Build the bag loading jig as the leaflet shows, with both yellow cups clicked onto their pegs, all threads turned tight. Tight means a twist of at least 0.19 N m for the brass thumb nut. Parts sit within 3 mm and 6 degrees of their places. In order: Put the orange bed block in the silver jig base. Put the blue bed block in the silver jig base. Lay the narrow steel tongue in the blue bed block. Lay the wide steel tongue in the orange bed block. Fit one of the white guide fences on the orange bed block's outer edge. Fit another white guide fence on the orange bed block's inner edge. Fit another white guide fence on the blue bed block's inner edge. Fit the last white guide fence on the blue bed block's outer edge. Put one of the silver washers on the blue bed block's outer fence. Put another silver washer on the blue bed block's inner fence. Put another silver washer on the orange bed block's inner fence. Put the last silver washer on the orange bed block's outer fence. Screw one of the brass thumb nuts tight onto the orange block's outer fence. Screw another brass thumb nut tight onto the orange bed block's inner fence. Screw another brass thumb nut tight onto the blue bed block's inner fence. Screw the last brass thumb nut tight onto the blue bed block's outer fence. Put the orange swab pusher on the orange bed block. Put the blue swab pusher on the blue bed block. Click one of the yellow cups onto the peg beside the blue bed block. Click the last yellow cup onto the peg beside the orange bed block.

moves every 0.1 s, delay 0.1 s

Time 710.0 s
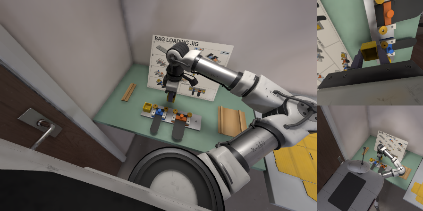C553 R517614344499600499471499404039e585564285

R549501463
R548501465
R542502470
R534504476
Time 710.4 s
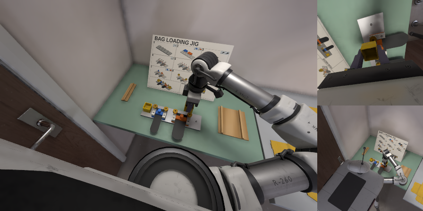C553 R537614329499600499471499404039e593566259

R521506485
R510506492
R503504498
R501502500
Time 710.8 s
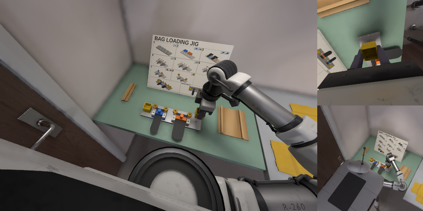C553 R547616322499600499471498404039e594569246

hold
hold
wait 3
R500505501
R500510502
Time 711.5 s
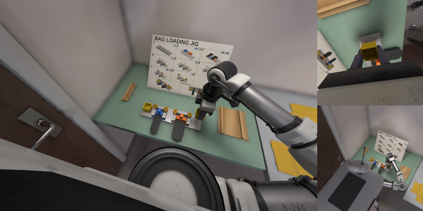C553 R547617322499600499471498404039e594569246

R500517502
R500521501e501515499
R500522500
R500520500
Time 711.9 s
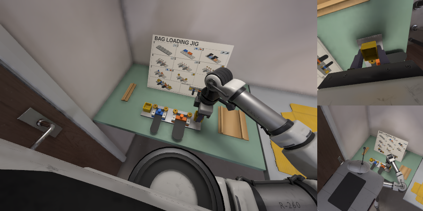C553 R547624322499600499471498404039e594573246

R500515500
R500510500
R500506500
R499504500
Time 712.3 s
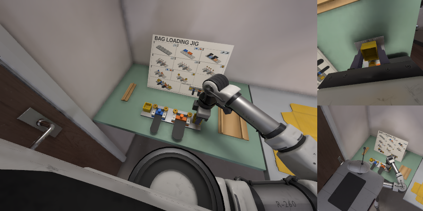C553 R547629322499600498471498404039e594576246

R500503500
hold
R500500500
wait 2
R500502500
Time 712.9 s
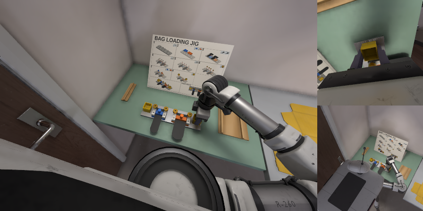C553 R547630322499600499471498404039e594577246

R500504500
R500505500
R500508500
R500511500
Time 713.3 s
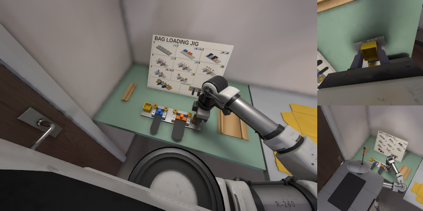C553 R547631322499600499471499404039e594577246

R500513500
R500515500
R500516500
hold
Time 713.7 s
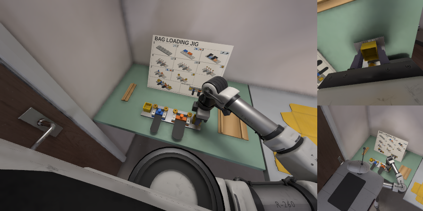C553 R547631323499600499471499404039e594578246

hold
R500514500
R500511500
R500508500
R500504500
R500501500
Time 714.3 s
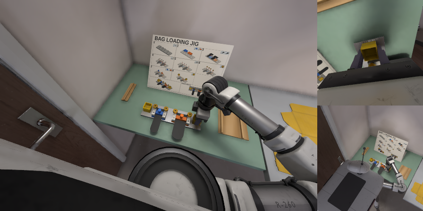C553 R547631322499600499471499404039e594577246

R500499500
R500498500
hold
hold
R500498500499500500515
